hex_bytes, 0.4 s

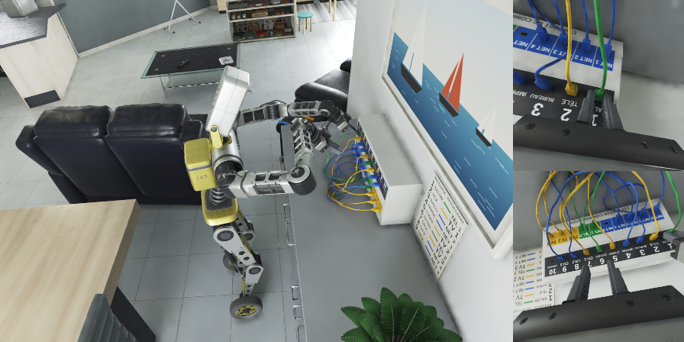R 259 912 1110, 77 64 2, -2 -1 100, 30. L 391 998 1342, 70 72 0, -1 1 100, 15. Base. Camera 2114, -7 67 74, 99 10 0

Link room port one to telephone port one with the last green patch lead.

800800800800800800BAB7A180585B800800800FFF7FC801802
